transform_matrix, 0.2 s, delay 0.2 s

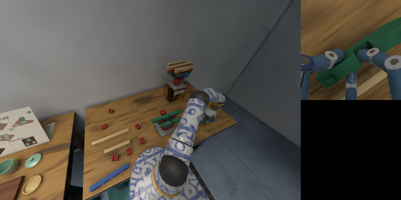R 277 -510 59, 1 18 -98, 90 42 9, 23, tips 0 -21 146, 16 9 146, -17 11 146. Base. Head -24 45. Camera 14 117 803, 65 -29 -70, -41 -91 0
matrix: -0.428 0.904 0.009 0.277 0.889 0.420 0.182 -0.510 0.161 0.086 -0.983 0.059; gripper: 0.023; thumb: 0.000 -0.021 0.146; index: 0.016 0.009 0.146; middle: -0.017 0.011 0.146
base: 0.000 0.000 0.000
head: -0.422 0.782

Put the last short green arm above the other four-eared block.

matrix: -0.437 0.900 0.007 0.356 0.885 0.428 0.181 -0.485 0.160 0.085 -0.984 0.143; gripper: 0.008; thumb: 0.000 -0.013 0.143; index: 0.009 0.005 0.142; middle: -0.009 0.003 0.142
